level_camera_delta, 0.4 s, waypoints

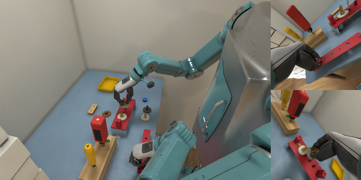R -52 520 545, 1 100 0, -100 1 -10, 5, tips 16 36 124, 23 56 125, 6 57 125. L 27 593 294, 0 100 0, 100 0 -7, 7, tips 15 -36 124, 24 -57 125, 5 -59 124. Base. Camera 657, 0 63 77, 100 0 0

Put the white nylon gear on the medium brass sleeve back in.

R494507503500500501495t500511497i499495498m500494498 L500500500500500500493t503487496i497509496m501504498 B500500500
